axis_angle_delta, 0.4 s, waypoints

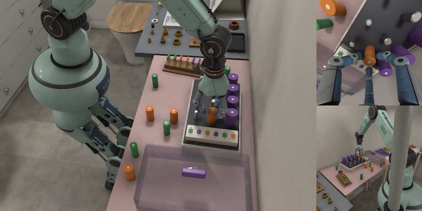R 525 -186 113, 5 -11 -99, 98 17 3, 41, tips 0 -28 147, 25 14 146, -25 14 146. Base. Camera 499 -810 814, -17 65 -74, 98 18 -7

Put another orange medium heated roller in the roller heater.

position: -4.2 -3.9 4.8; rotation: 0.64 0.13 -0.75 1.3; gripper: 4.1; thumb: 0.0 0.0 0.0; index: 0.0 0.0 0.0; middle: 0.0 0.0 0.0
